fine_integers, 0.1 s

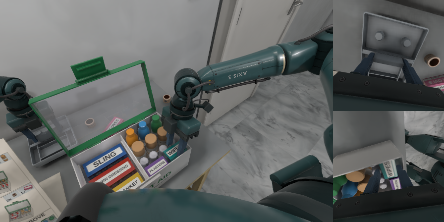R 332 -153 114, -19 20 -96, -96 -25 14, 41. L 583 240 69, 1 2 -100, 25 -97 -2, 69. Base. Head -22 47. Camera 103 -30 553, 63 -26 -73, -38 -92 0
33228,-15329,11383,-24160,18973,4318,4135,58285,24023,6858,-30977,-3856,-122,6941,0,0,0,-3922,8215

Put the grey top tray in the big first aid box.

33246,-15315,14457,-24153,18966,4312,4135,58286,24041,11833,-30978,-3854,-103,6491,-8,13,1,-3901,8212
